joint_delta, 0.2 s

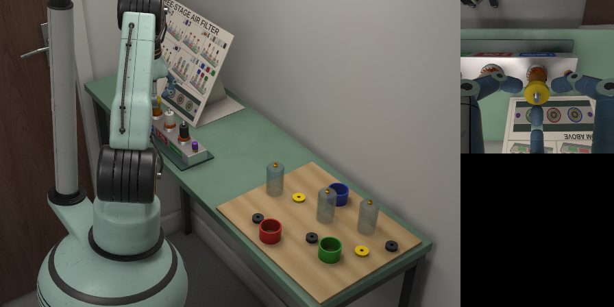R joints -58 40 82 -8 55 2, 300 490 945, 0 -1 -100, 50 87 -1, 41, tips 0 -29 132, 25 14 132, -25 14 132. Torso joints 283. Base. Camera -465 -1045 1991, 45 67 -59, 83 -56 -1

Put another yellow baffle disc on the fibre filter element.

R500486500501513495500t500500500m500500500 B500500500
